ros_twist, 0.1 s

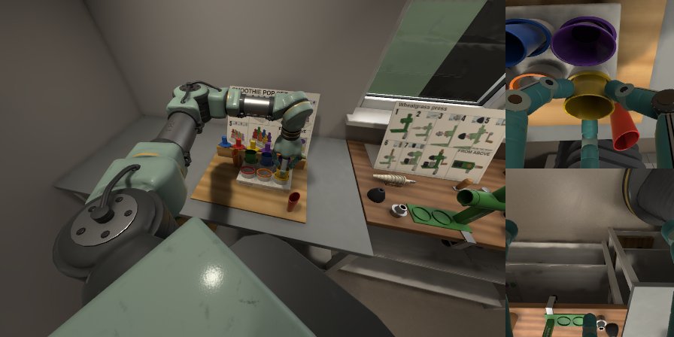R 318 -411 257, 0 0 -100, 0 100 0, 142, tips 0 -82 147, 71 41 147, -71 41 147. L 489 252 124, 0 0 -100, 83 -56 0, 37, tips 0 25 146, 23 -13 146, -24 -14 146. Base. Head 41 47. Camera 85 52 591, 51 45 -74, 66 -75 0

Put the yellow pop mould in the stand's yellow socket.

right_twist: {linear: {x: 0.000, y: 0.000, z: 0.000}, angular: {x: 0.00, y: 0.00, z: 0.00}}
right_gripper: {position: 0.142}
right_thumb: {thumb_x: 0.000, thumb_y: 0.000, thumb_z: 0.000}
right_index: {index_x: 0.000, index_y: 0.000, index_z: 0.000}
right_middle: {middle_x: 0.000, middle_y: 0.000, middle_z: 0.000}
left_twist: {linear: {x: -0.012, y: -0.022, z: 0.107}, angular: {x: 0.00, y: 0.00, z: 0.41}}
left_gripper: {position: 0.043}
left_thumb: {thumb_x: 0.000, thumb_y: 0.000, thumb_z: 0.000}
left_index: {index_x: 0.000, index_y: 0.000, index_z: 0.000}
left_middle: {middle_x: 0.000, middle_y: 0.000, middle_z: 0.000}
cmd_vel: {linear: {x: 0.000, y: 0.000}, angular: {z: 0.00}}
head: {pan: 0.00, tilt: 0.00}
